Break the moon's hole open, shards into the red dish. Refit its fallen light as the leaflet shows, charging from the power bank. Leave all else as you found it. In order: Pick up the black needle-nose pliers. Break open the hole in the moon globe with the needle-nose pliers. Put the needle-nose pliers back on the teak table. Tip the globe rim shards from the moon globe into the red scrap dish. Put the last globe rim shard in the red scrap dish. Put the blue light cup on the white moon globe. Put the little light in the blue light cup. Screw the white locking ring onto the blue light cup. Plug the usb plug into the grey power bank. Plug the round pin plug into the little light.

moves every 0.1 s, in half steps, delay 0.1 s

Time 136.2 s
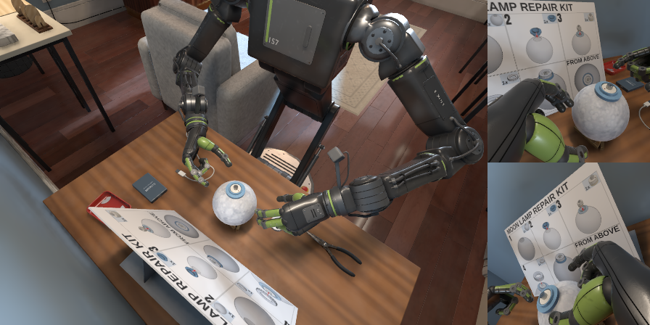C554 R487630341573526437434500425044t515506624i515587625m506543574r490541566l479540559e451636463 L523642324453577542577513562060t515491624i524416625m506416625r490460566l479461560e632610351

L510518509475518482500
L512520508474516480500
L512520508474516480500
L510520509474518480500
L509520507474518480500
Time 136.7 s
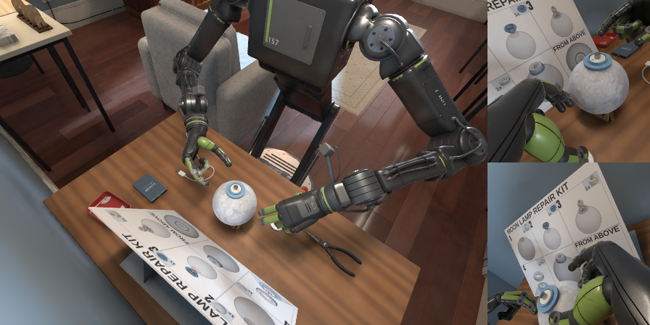C554 R487630341573526437434500425044t515506624i515587625m506543574r490541566l479540559e451636463 L526648325474593528588511546060t515491624i524416625m506416625r490460566l479461560e631608349

L510520509474516480500
L510520509474516480500
L510520509477516482500
L510520509477516482500
L508518509479514483500
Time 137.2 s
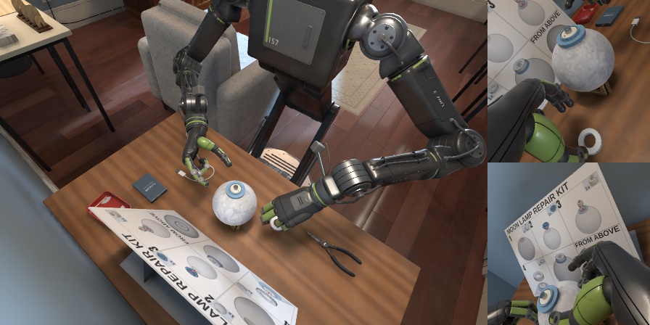C554 R487630341573526437434500425044t515506624i515587625m506543574r490541566l479540559e451636463 L530655325494600507595504530060t515491624i524416625m506416625r490460566l479461560e629609348

L505512507486510488500
L503506504491506493500
L500500502
hold
L501498504
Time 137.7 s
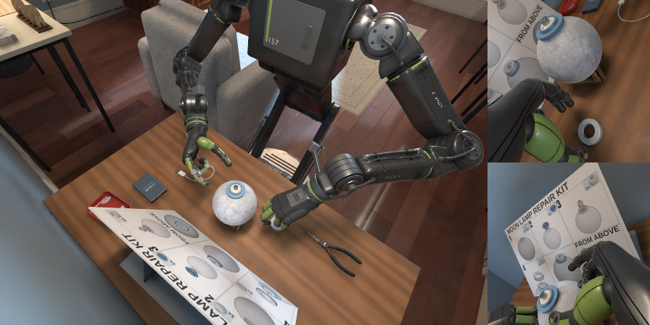C554 R487630341573526437434500425044t515506624i515587625m506543574r490541566l479540559e451636463 L531657326500600500597500525060t515491624i524416625m506416625r490460566l479461560e628609347

hold
R504500501498500500500 L500502502
R513504496496500503500 L498512502
R524510488492500503500 L499524504
R533514482491500506500 L499538504
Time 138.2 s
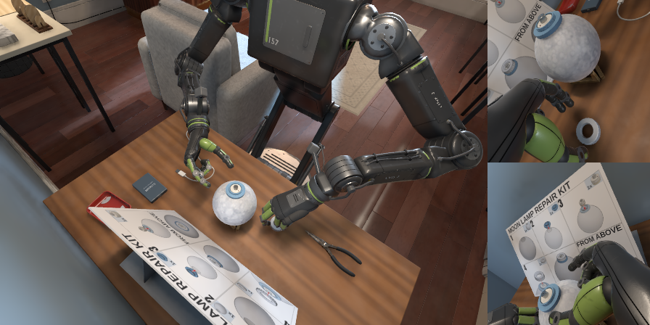C554 R490631339573525436434497425044t515506624i515587625m506543574r490541566l479540559e455638461 L531660326500600500597500525060t515491624i524416625m506416625r490460566l479461560e628610348

R535514480493500505500 L500542502
R530508483 L500536502
R522504486498500500500 L501526504
R516502489e514506485 L499520504
R513502492e508504488 L500514502
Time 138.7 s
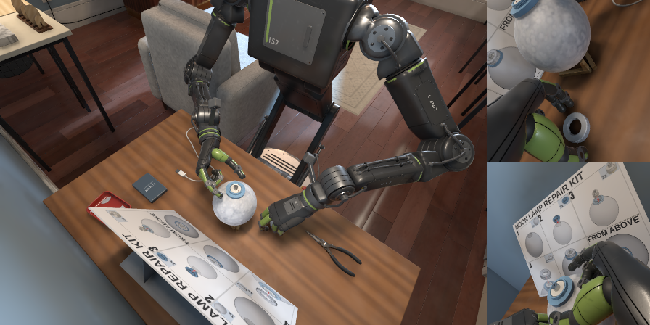C554 R497634334572524435435492425044t515506624i515587625m506543574r490541566l479540559e462642457 L531669326500600500597500525060t515491624i524416625m506416625r490460566l479461560e627614350

Re505502493
hold
Li500499500
Lt499499500
R498500500t500506500i500495500 Lt500495500i500505500m500505500
R498502500 L500502502
R498502498i500495500 L500500502
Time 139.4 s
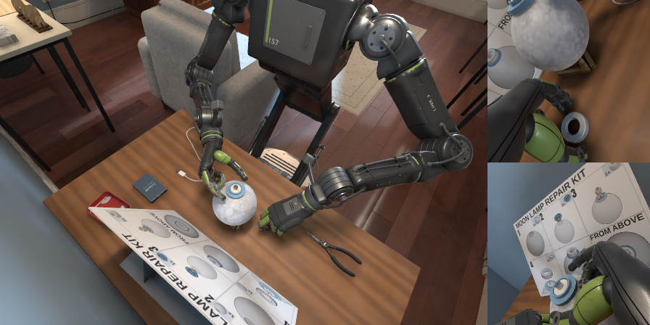C554 R498635333572524435435493425040t515509624i515584625m506543574r490541566l479540559e463642456 L531669326499600500597501525058t515491624i524417625m506418625r490460566l479461560e627614350

Rt500504500i500495500 Lt500495500i500505500m500505500
Ri500495500 Lt500495500i500505500m500505500
Rt500503500i500495500 Li500505500
Rt500503500i500495500 Lt500495500i500505500m500504500
Rt500504500i500495500 Li500505500m500504500
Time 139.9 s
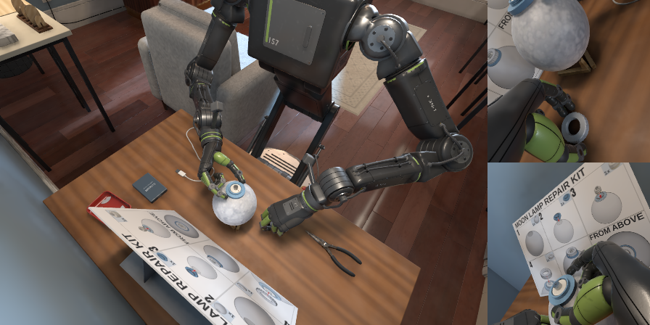C554 R498635333572524435435493425030t514514624i515577625m506543574r490541566l479540559e462642456 L531669326500600500597500525047t515486624i524423625m506425625r490460566l479461560e627614350

Rt501501500i501498500 Lt500495500i500505500m500504500
Rt501509499i501491498m500500499r500500499l500500499 Lt499500500i499505500m500504500
Rt502516498i502484497m500500497r500500497l500500497 L500496502i499506500m500504500
Rt502521496i502480495 L501486504i500506500m500499500
Ri502481496m500500497r500500497 L501466504500502500500i500506500
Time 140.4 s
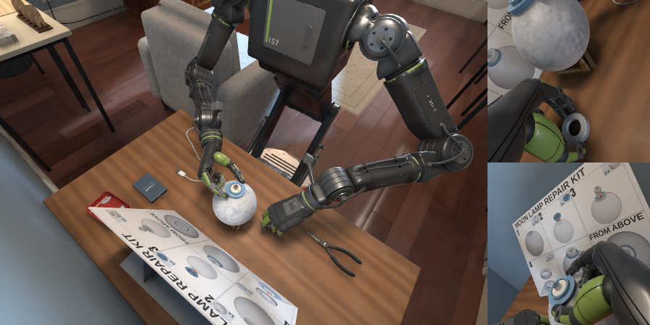C554 R498635333572524435435493425028t515516624i515574625m506543572r490541564l479540557e462642456 L531669326500600500597500525040t515486625i524430626m506431625r490460566l479461560e627614350

Rt501522496i502480496m500500497r500500497l501501498 L499434504500506500500t501492499i500502499m500503499
Rm500500497l501501498 L495410505500510500500t502483498i499505498m500507498r500500497l500500498
Ri502479495m500500497r500500497l501501498 L493398505500512500500t502476496i499508497m500510497
Rt502521496m500500497l500500498 L491394508500512500500i498511497m500509497r500500497l501500497
Rm500500497r500501497l500500498 L486394511500512500500i498512497m500510497r500500497
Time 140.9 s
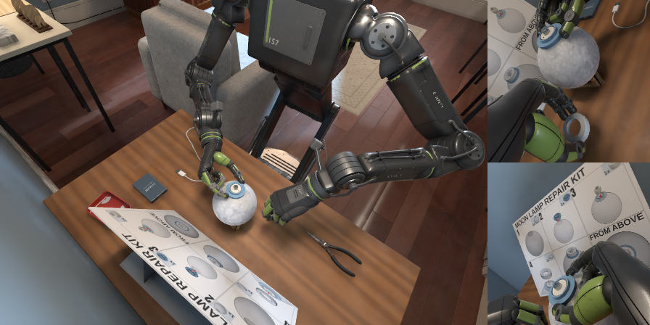C554 R498635333572524435435493425027t514517624i515574625m507543568r490541560l479541554e462642456 L530649327500600500598500518037t515483624i524430625m506431625r491460564l479461558e627606344

L472402513500516500500l501499497
Rm500501497r500501498l500501498 L450418519496524499500r500500497
L431436526490530500500r499500497l500500498
L418450530488534500500l500500498
Rm500501499r499501499 L416464529490530500500r500499497l500500498
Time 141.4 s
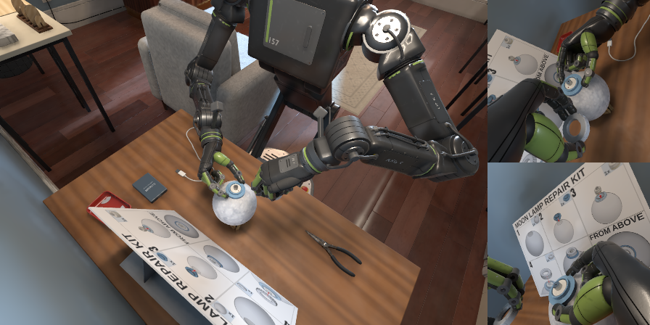C554 R498635333572524435435492425027t515517624i514574625m507544563r490542557l479541551e462642456 L518627331499600495600500497037t515483625i523431625m506432625r490460559l479461554e609605335

L425482523
L438494517498504500500l500499498
L453500512
L469502507r499499499
L485500505
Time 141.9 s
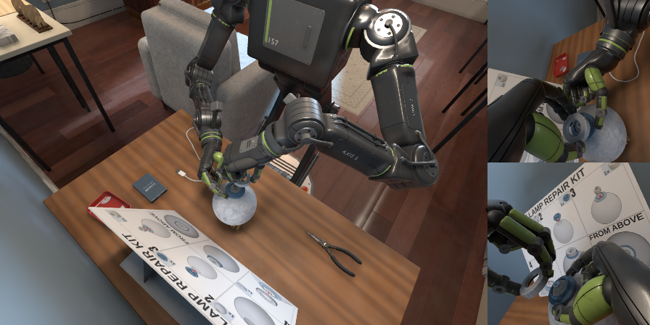C554 R497635333572524435435492425028t515517624i514574625m506545563r490542556l478542551e463642456 L501624335499600491599499486037t515483625i523431625m506432625r491459557l479459551e592607332

L496498503r499498499l500499500
hold
hold
hold
L500506498
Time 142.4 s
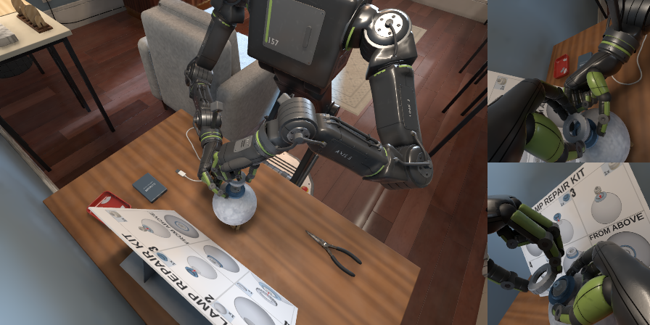C554 R497635333572524435435492425028t515517624i514574625m506545563r490542556l478542551e463642456 L499624335499600491599500486037t515483625i523431625m506432625r490457556l478458551e592607332

Rt500521496i503479495r500501499 L497512496
L497518494
L497518496
L498516498
L500512500498500500500
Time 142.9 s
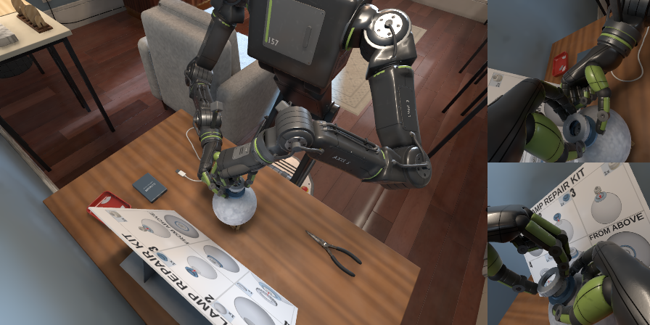C554 R497635333572524435435493425028t514517624i514574625m506545563r490543556l478542551e463642456 L499629334499600491599500486037t515483625i523431625m506432625r490457556l478458551e592609333

L500506502
L500500502
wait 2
L498498500
L498500500
L498502502
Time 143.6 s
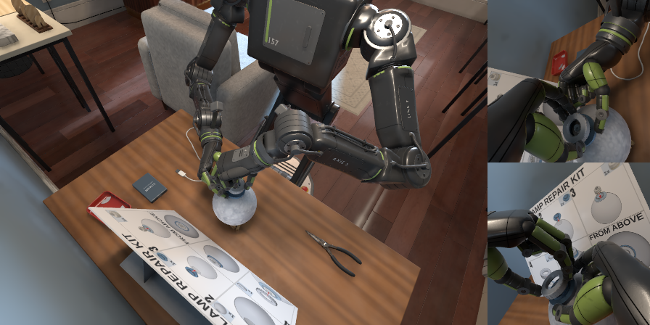C554 R497635333572524435435493425028t514517624i514574625m506545563r490543556l478542551e463642456 L498630333499600490599500486037t515483625i523431625m506432625r490457556l478458551e592609333

L498504502
L500504502
L500504502
L500504502
L500504502
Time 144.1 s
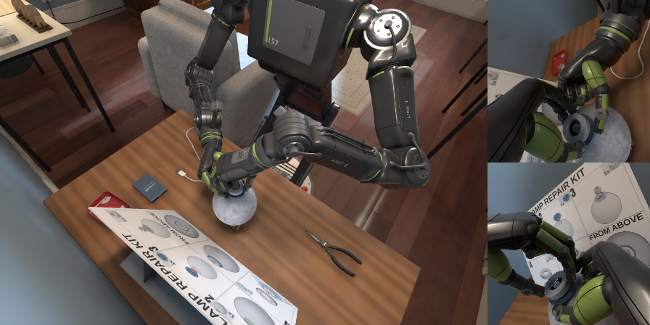C554 R497635333572524435435493425028t514517624i514574625m506545563r490543556l478542551e463642456 L498631333499600490599500486036t515483625i523431625m506432625r490457556l478458551e593610334

hold
hold
L500498500500530498500
L500498500499558496500
L500498502499570494500
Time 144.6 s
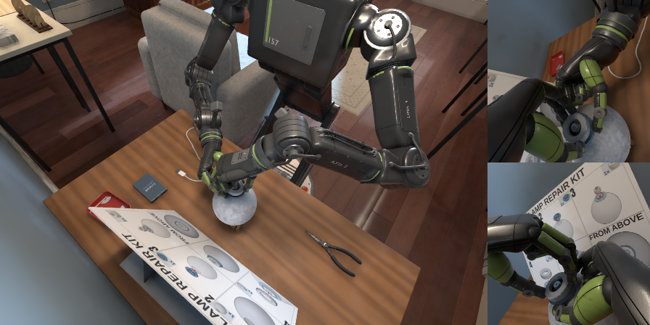C554 R497635333572524435435493425028t514517624i514574625m506545563r490543556l478542551e463642456 L498632333499600490596499472036t515483625i523431625m506432625r490457556l478458551e591608333

L498498502499572494500
L498498502499572494500
L500498500499568494500
L500498500499544496500
hold
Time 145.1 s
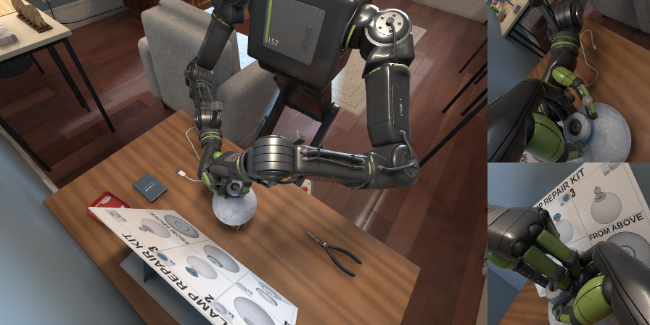C554 R497635333572524435435493425028t514517624i514574625m506545563r490543556l478542551e463642456 L498632333499600491561494421036t516483625i524431625m506432625r490457556l478458551e580604331

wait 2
Lt500489498i500506499m500504499
Lt500499500i500501500m500501500
Lt500502500i500498500m500498500
Lt499504500i499496500m500496500
Lt499505500i499493500m500491500r500501502l500501502
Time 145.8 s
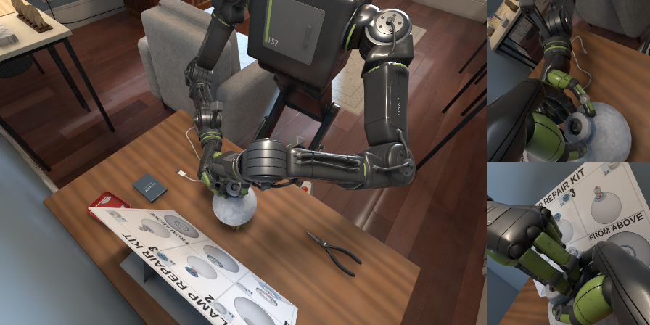C554 R497635333572524435435493425028t514517624i514574625m506545563r490543556l478542551e463642456 L498632333499600491559493420040t517485625i524428626m506430625r490457556l478458551e580604331

Lt499502500i500493500r501503503l500501504
Lt499498500i500496500r500502506l500501503
Li500499500r500501504l501501505
Lt499497500l501501504
Lr500500502l501501504
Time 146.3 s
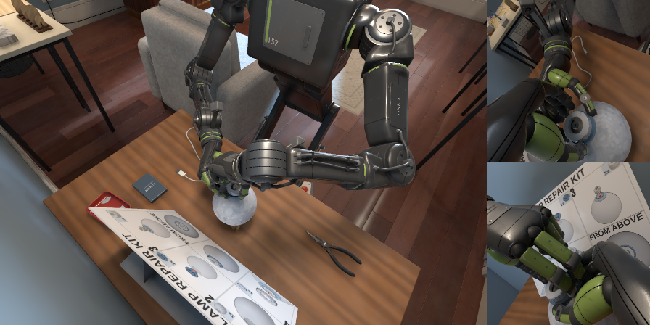C554 R497635333572524435435493425028t514517624i514574625m506545563r490543556l478542551e463642456 L498632333499600491559493420048t515486625i523422626m506422625r490460562l478460556e580604331

L501492504r500500502l500500502
L501482504r500500502l500500501
L503478504r500500502
L505482505504500497500r500500502
L505490505
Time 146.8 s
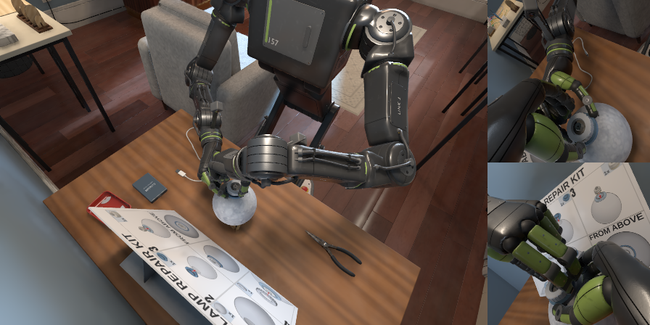C554 R497635333572524435435493425028t514517624i514574625m506545563r490543556l478542551e463642456 L499629333499600491559493420047t515484625i523422626m506422625r490460565l478461559e579603330

L503494504
hold
hold
hold
L500500502500458502500t500488500i500512500m500512500
L502500502501416506500
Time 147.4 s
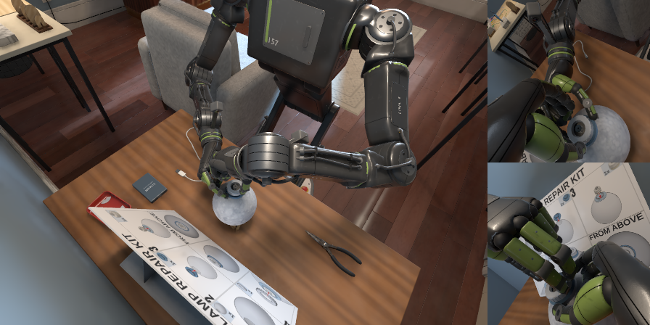C554 R497635333572524435435493425028t514517624i514574625m506545563r490543556l478542551e463642456 L499628334500600492562494422047t515484625i523422626m506422625r490460566l478461559e582603330

L504500501499400508500t500489500i500511500m500511500
L502498502499400508500t500494498i500503499m500502499
L500498502499398506500t500497500i500502500m500502500
L499500504499398506500t501494498i500504499m500503499r500500499
L499500504499400508500t501488497i499508498m500507498r500500497l501500497
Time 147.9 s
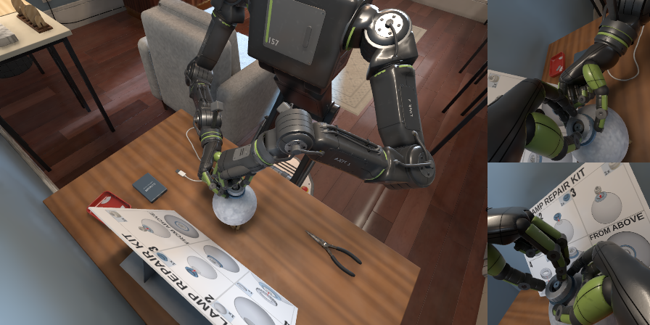C554 R498635333572524435435493425028t514517624i515574625m506545563r490543556l478542551e462642456 L499628334501600492600500502020t515470624i523435625m506435625r490460566l478461559e593608333

L498500502499398508500t500498500i500502500m500501500r500499500l501500500
L500500502501398506500t499505502i501497501m500498502r500500501l500500501
L501500504499402506500t499508502m500497502r500500502
L499498504499422504500
L499498504498440502500i500499500
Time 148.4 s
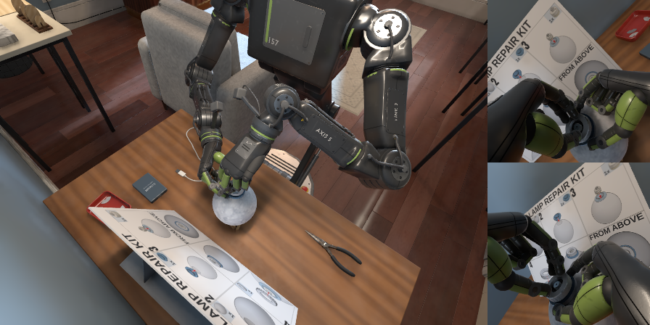C554 R497635333572524435435493425028t514517624i515574625m506545563r490543556l478542551e463642456 L499628334499600492560507580018t515470624i524436625m506436626r490460566l478461559e579616337

L499498504500452500500e454496504
L499498504500456502500e472430464
L502498500500466502500e487406449
L505498495500480500500
hold
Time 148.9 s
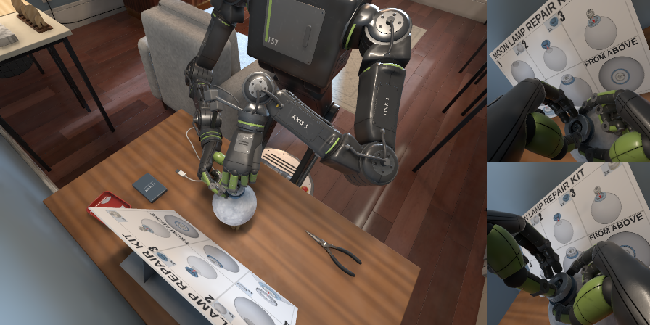C554 R497635333572524435435493425028t514517624i515574625m506545563r490543556l478542551e463642456 L499628334499600492524508597020t515471624i524436625m506436626r490460566l478461559e573604332

hold
hold
L500506502e506496497
L500514502500508498500
L502510500499544496500
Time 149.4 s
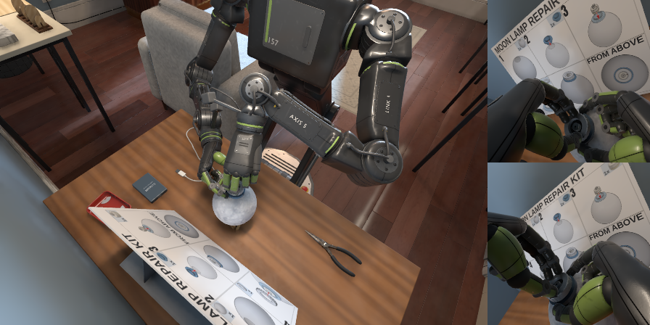C554 R497635333572524435435493425028t514517624i514574625m506545563r490543556l478542551e463642456 L499629334499600492525508596019t515471624i524436625m506437625r490460566l478461559e573603331

L502510500501584494500m500498500
L504510499501602492500
L504508499501606492500e591466488
L502508500501604492500t500499500i500498501
L502508500501602494500
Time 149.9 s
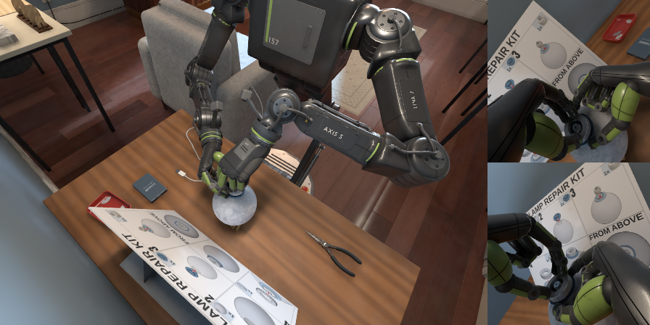C554 R497635333572524435435493425028t514517624i514574625m506545563r490543556l478542551e462642456 L499630334501600492590503542020t515472624i524437625m506436625r490460566l478461559e594595328

L500506500501598494500t500498500e537454492
L500506500501592496500i500497501m500499501e512442488
L500506498501588496500i501497501
L500506500499590496500i501497501
L500506500499594494500t498498500
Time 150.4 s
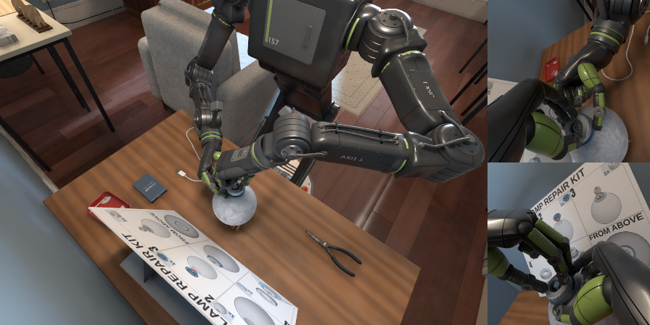C554 R497635333572524435435493425028t514517624i514574625m506545563r490543556l478542551e462642456 L499630334500600492591497459020t517471625i524436626m506435625r490460566l478461559e595586325

L498506500501600494500
L498506502501606494500t497498500i500498500m500501500
L499506504499608494500e407492504
L499506504499606494500
L499506504501608492500t497498500i500501500
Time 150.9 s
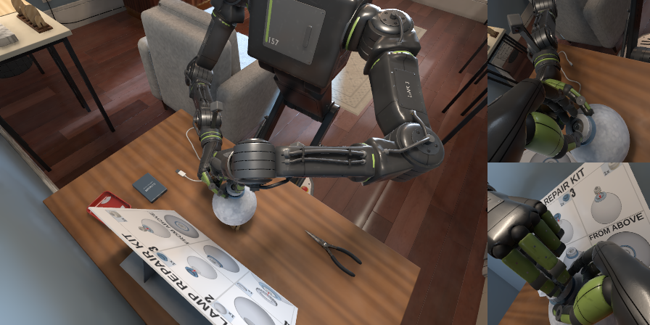C554 R497635333572524435435493425028t514517624i514574625m506545563r490543556l478542551e463641456 L499630333500600491520492402021t516470625i524434626m506436626r490460566l478461559e573585326

L499506506501594492500i500502500
L499506506501556496500t497499499
hold
hold
hold
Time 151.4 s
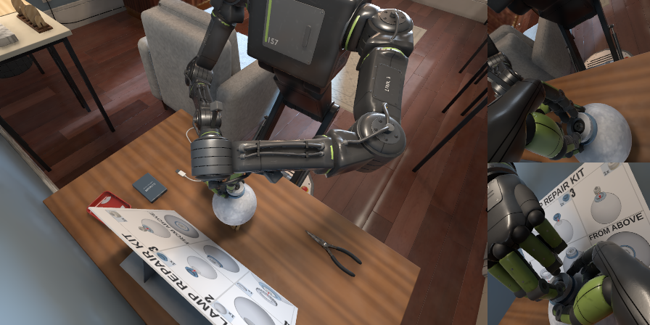C554 R497635333572524435435493425028t514517624i514574625m506545563r490543556l478542551e463642456 L499630334499600492476492403020t513471624i524436626m506436626r490460566l478461559e562584328

L502500502t500499500
L500496502t501499500
L501492504
L501488504500494500500t502500500
L502492502501458504500t502501500e534498488
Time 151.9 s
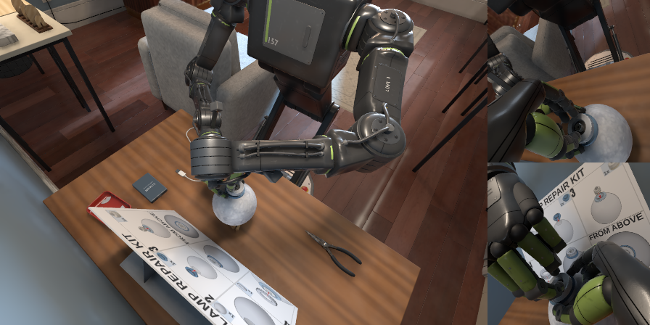C554 R497635333572524435435493425028t514517624i514574625m506545563r490543556l478542551e463642456 L499629334500600492478492403019t514470624i524436626m506436626r490460566l478461559e562583328

L502496500501418506500
L504496499501398506500
L504496499499396508500
L502498500499396508500e596506494
L500498502501396508500
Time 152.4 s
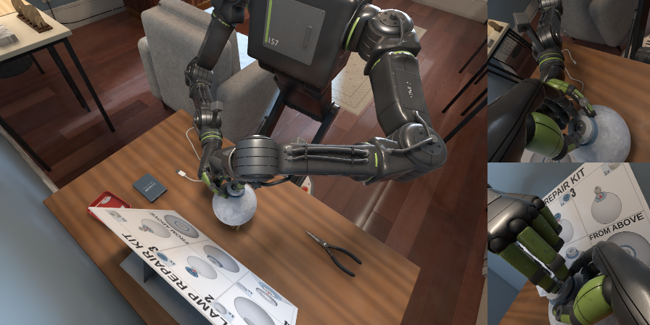C554 R498635333572524435435493425028t514517624i515574625m506545563r490543556l478542551e463642456 L499629334501600492560493421020t515471624i524436626m506436626r490460566l478461559e585585325

L501498504501400508500
L500498502499408508500
L500500502499410508500
L501500504499412508500
L501498504501412508500e503512504
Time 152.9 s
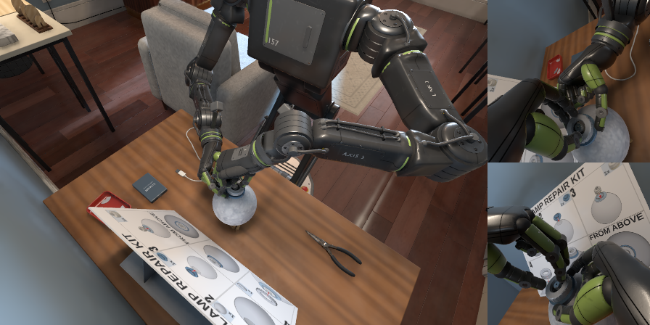C554 R498635333572524435435493425028t514517624i515574625m506545563r490543556l478542551e462642456 L499629334500600492600499495020t515471624i524436626m506436626r490460566l478461559e599585326

L500498502501410506500
L498500502499404506500
L498500502499400506500
L498498502499396506500
L499498504499394506500
